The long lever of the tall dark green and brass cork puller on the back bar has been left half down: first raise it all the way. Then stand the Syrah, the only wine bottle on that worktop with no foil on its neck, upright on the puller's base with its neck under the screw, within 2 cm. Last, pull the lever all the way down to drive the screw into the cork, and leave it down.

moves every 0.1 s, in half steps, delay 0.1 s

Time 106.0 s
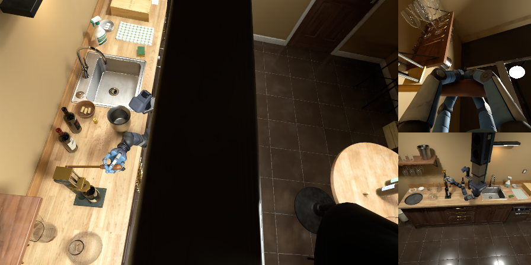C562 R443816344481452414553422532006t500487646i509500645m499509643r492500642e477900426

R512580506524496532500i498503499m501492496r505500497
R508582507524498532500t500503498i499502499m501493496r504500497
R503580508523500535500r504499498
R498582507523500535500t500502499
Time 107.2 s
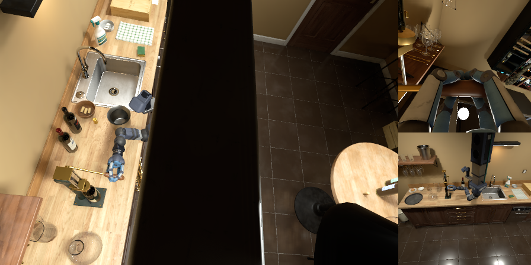C562 R440863344499489401595468503005t500488645i509500644m498510643r491500643e476902436

R477548510514506519500t500502499i498501499m504491496r506500497
R479540508513506518500t500502499i499501499m504493497r505501497
R480534507509506516500t500501500i500501500m503495498r503501499
R483528508507504512500i501501500m503497499r502501499
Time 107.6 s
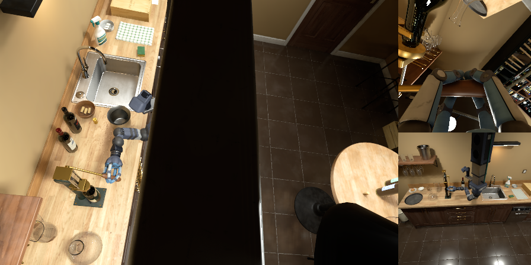C562 R435871344496497400598482496007t500487646i509500645m499510644r490500643e476902437

R486524508506504508500t499500500i499500499m504497499r502500499
R489522506504502505500i500499500m505497499r501498500
Rt500498501i505499502m507499501r499496502
Rt500498501m510497500
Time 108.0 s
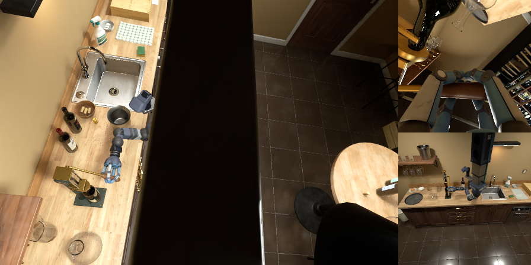C562 R434873345495499400599488495014t500488646i509500645m491517647r484504646e476902437

Rm512495499r503495500
Rt500497500i504500501m514495498r503494499
R496512505t500494500i506500500m515498498r500493498
R496512505502500499500t500491500i509500500m516502497r496493497
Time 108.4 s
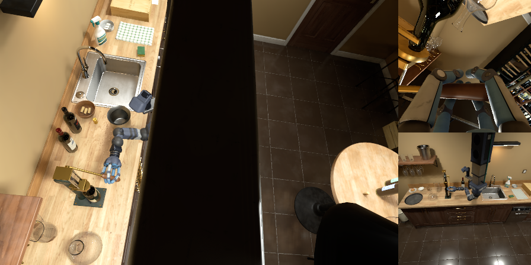C562 R434873345495499400599487495019t500485646i515500646m490520648r481505648e476902437

R498512507t500490500i511500500m517506497r492492497
R500512507502500499500t500489500i512500500m516508497r489493498
R500510507t500489500i512500500m513510497r486494498
R500508507499500498500t500489500i512500500m512511497r484496498
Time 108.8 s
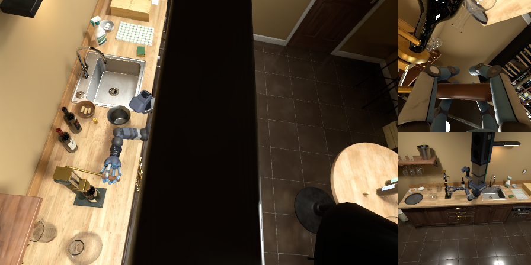C562 R434873345494500400599486494044t500472646i527500646m499532646r470498646e476902437

R500506507t500489501i512500501m510512498r483499499
R503506508500498500500t500489500i512500500m508512498r483499499
R504504505502498499500t500489500i512500500m506512498r491504501
R504502505t500489500i512500500m506513499r495505502
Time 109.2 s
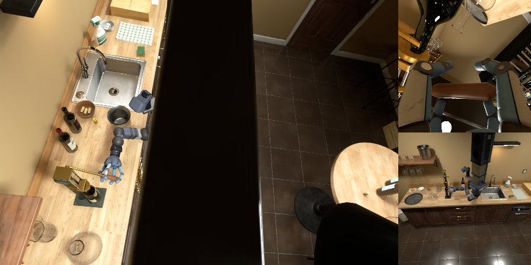C562 R434874346494500400599485494075t500458647i541500647m506549644r451495644e476903438

Rt500489500i511500500m500513499r495504502
R501498504499498498500t500491500i510500500m494506502r495502502
R502500513m492499503
R502500526500500500500m492496503r498500500
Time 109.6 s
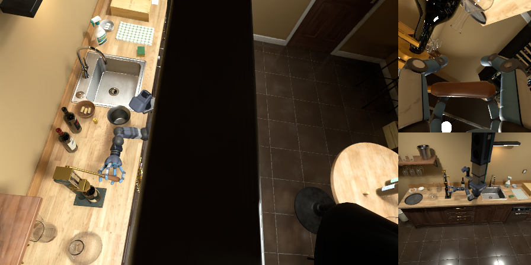C562 R434874347495500400599484495100t500445647i554500647m506561645r445500647e476903439

R504502539
R504502549500502500500
R515508556500510500500
R523512558500518500500
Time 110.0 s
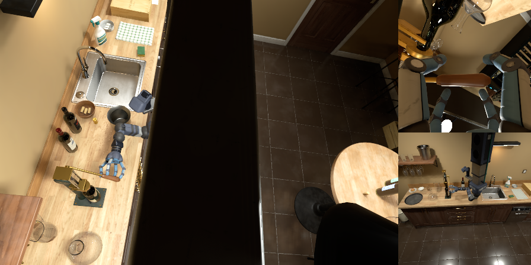C562 R435874356493500400598484493097t500444647i556500647m500557647r444500647e479906444

R531518555500524500500
R529518549500528500500
R528518541498528501500
R526516535498524501500
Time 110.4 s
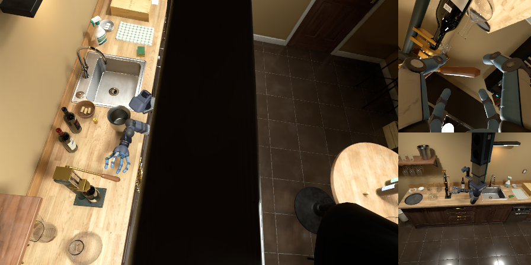C562 R440878367474500403595484475097t500444647i556500647m500557647r444500646e496914449

R522514533500520500500
R519510528500518500500
R517508522500516500500
R513508518500512500500
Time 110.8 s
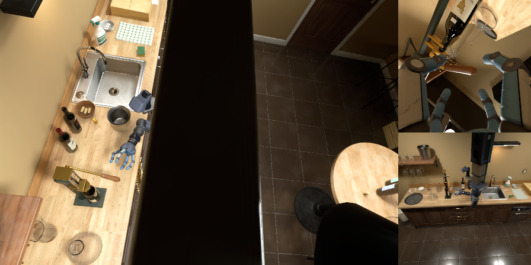C562 R445881374460500408591484461097t500444647i556500647m500557647r444500646e510918451

R507506510
R502502503498502501500
hold
R500500500
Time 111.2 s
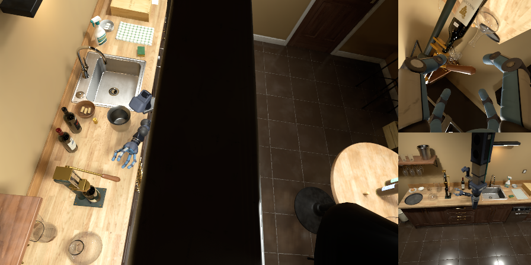C562 R446881376456499410589484457097t500444647i556500647m500557647r444500646e514918451

hold
hold
hold
hold
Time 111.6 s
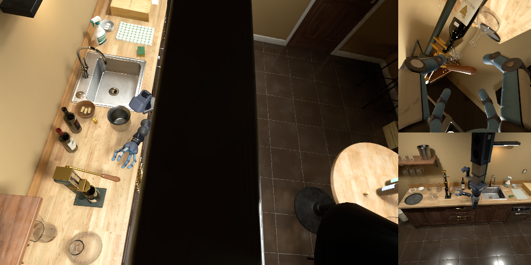C562 R446881376456499410589484457097t500444647i556500647m500557647r444500646e514918451

hold
hold
hold
hold
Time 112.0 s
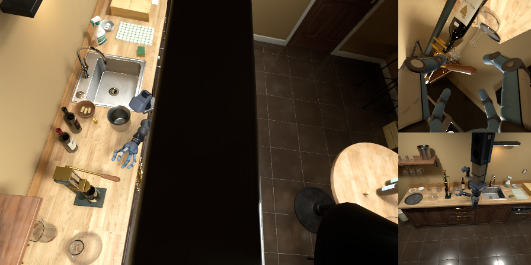C562 R446881376456499410589484457097t500444647i556500647m500557647r444500646e514918451

hold
hold
hold
hold
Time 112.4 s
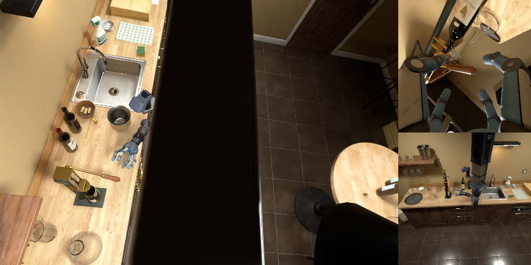C562 R446881376456499410589484457097t500444647i556500647m500557647r444500646e514918451

done
